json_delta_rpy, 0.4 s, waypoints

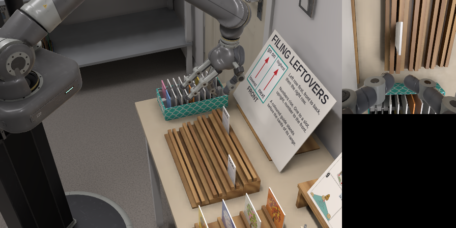R 484 452 976, -7 -8 -99, -65 -75 11, 13, tips 0 -19 176, 30 123 158, 0 17 178, -30 123 158. Base. Camera 1039 -619 1946, -43 61 -67, 84 54 -5

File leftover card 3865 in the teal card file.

{"arm": {"position": {"x": 40.6, "y": -40.5, "z": -18.2}, "rotation": {"roll": -0.5, "pitch": 0.7, "yaw": -0.1}, "thumb": {"thumb_x": 0.0, "thumb_y": -0.2, "thumb_z": 0.0}, "index": {"index_x": 0.0, "index_y": 1.7, "index_z": -0.6}, "middle": {"middle_x": 0.0, "middle_y": 0.5, "middle_z": 0.0}, "ring": {"ring_x": 0.0, "ring_y": 0.5, "ring_z": -0.5}}, "base": {"forward": 0.1, "left": 0.0, "turn_left": 0.0}}
